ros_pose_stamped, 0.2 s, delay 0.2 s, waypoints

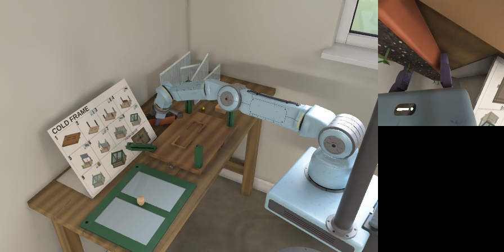R 844 81 22, 34 8 -94, -75 63 -21, 54. Base. Camera -173 988 1018, 53 -59 -60, -75 -66 -1
pose: {position: {x: 0.8436, y: 0.0813, z: 0.0222}, orientation: {x: -0.428, y: 0.887, z: -0.037, w: 0.173}}
gripper: {position: 0.0544}
base: {forward: 0.0000, left: 0.0000, turn_left: 0.000}

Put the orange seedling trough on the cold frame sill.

pose: {position: {x: 0.8431, y: 0.0811, z: 0.0549}, orientation: {x: -0.426, y: 0.888, z: -0.031, w: 0.169}}
gripper: {position: 0.0436}
base: {forward: -0.0002, left: -0.0002, turn_left: -0.001}
